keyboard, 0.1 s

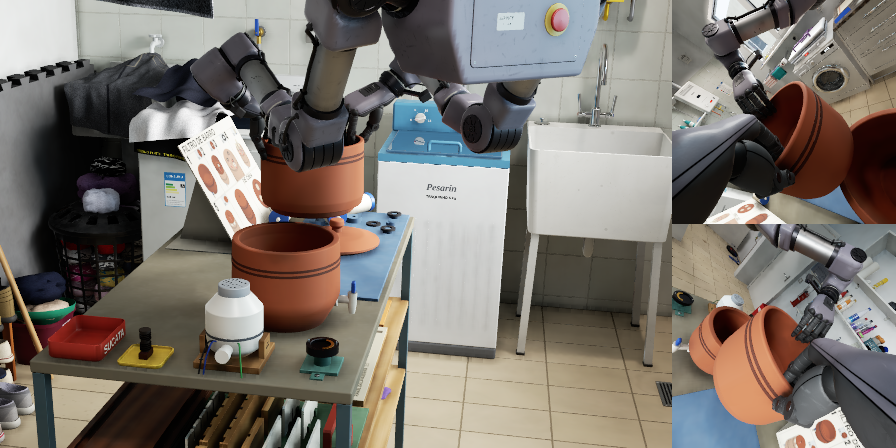R 48 429 1999, -24 96 16, -86 -14 -50, 1, tips 15 38 124, 21 54 126, 5 54 125, -12 60 121, -32 65 109. L -133 429 1894, -1 96 29, -86 14 -49, 1, tips 15 -41 124, 21 -55 125, 5 -58 127, -12 -61 121, -32 -67 109. Base. Camera 754, 1 29 96, 100 -2 0

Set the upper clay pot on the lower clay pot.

R> x1 ring 0 -1 0 L> x1 B -18 21 0.1
